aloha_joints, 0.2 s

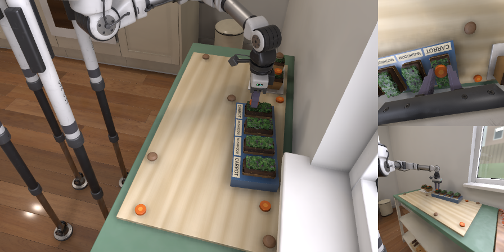R joints -42 95 95 104 87 84 124, 732 -87 903, 1 1 -100, 11 99 1, 28. Torso joints 653. Base. Camera 547 -846 1545, -3 70 -71, 100 4 0
[-0.725, 1.658, 1.656, 1.817, 1.516, 1.468, 2.171, 0.26, 0.653, 0.000, 0.000, 0.000]

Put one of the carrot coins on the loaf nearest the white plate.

[-0.726, 1.650, 1.662, 1.814, 1.521, 1.462, 2.176, 0.37, 0.653, 0.000, 0.000, 0.000]
